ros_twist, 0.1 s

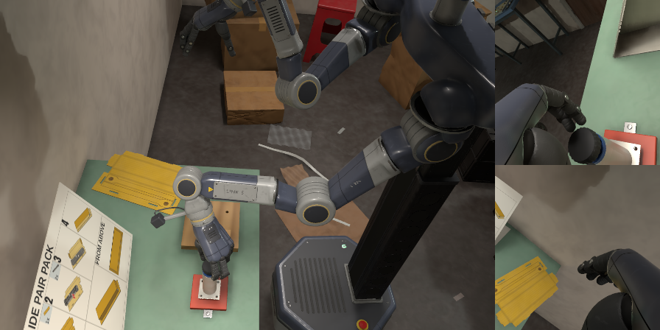R 542 -116 519, 0 0 -100, 100 0 0, 96, tips 15 -12 123, 21 106 124, 4 106 125, -13 107 122, -28 104 102. L 538 288 159, 0 0 -100, 55 -83 0, 45, tips 15 -17 124, 24 -76 125, 6 -77 125, -10 -40 66, -22 -39 59. Base. Camera 546 842 1173, -9 -66 -75, -100 6 7

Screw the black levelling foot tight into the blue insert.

right_twist: {linear: {x: 0.000, y: 0.000, z: 0.000}, angular: {x: 0.00, y: 0.00, z: 0.00}}
right_gripper: {position: 0.096}
right_thumb: {thumb_x: 0.000, thumb_y: 0.000, thumb_z: 0.000}
right_index: {index_x: 0.000, index_y: 0.000, index_z: 0.000}
right_middle: {middle_x: 0.000, middle_y: 0.000, middle_z: 0.000}
right_ring: {ring_x: 0.000, ring_y: 0.000, ring_z: 0.000}
right_little: {little_x: 0.000, little_y: 0.000, little_z: 0.000}
left_twist: {linear: {x: 0.000, y: 0.000, z: 0.000}, angular: {x: 0.00, y: 0.00, z: 0.00}}
left_gripper: {position: 0.035}
left_thumb: {thumb_x: 0.000, thumb_y: 0.000, thumb_z: 0.000}
left_index: {index_x: 0.000, index_y: 0.000, index_z: 0.000}
left_middle: {middle_x: 0.000, middle_y: 0.000, middle_z: 0.000}
left_ring: {ring_x: 0.000, ring_y: 0.000, ring_z: 0.000}
left_little: {little_x: 0.000, little_y: 0.000, little_z: 0.000}
cmd_vel: {linear: {x: 0.000, y: 0.000}, angular: {z: 0.00}}
